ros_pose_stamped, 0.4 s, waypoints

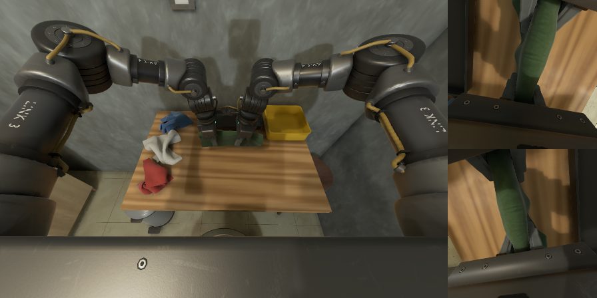R 524 -58 91, 0 18 -98, 100 -1 0, 22. L 526 37 90, -1 -17 -99, -100 1 0, 23. Base. Head 0 55. Camera 122 0 603, 57 0 -82, 0 -100 0
right_pose: {position: {x: 0.5244, y: -0.0576, z: 0.0911}, orientation: {x: -0.708, y: -0.700, z: -0.066, w: 0.064}}
right_gripper: {position: 0.0224}
left_pose: {position: {x: 0.5259, y: 0.0369, z: 0.0901}, orientation: {x: 0.700, y: -0.709, z: 0.058, w: 0.062}}
left_gripper: {position: 0.0226}
base: {forward: 0.0000, left: 0.0000, turn_left: 0.000}
head: {pan: 0.001, tilt: 0.961}

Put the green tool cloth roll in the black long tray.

right_pose: {position: {x: 0.5243, y: -0.0576, z: 0.0914}, orientation: {x: -0.703, y: -0.705, z: -0.067, w: 0.063}}
right_gripper: {position: 0.0205}
left_pose: {position: {x: 0.5259, y: 0.0369, z: 0.0903}, orientation: {x: 0.704, y: -0.705, z: 0.059, w: 0.062}}
left_gripper: {position: 0.0205}
base: {forward: 0.0161, left: 0.0000, turn_left: -0.002}
head: {pan: 0.013, tilt: 0.957}
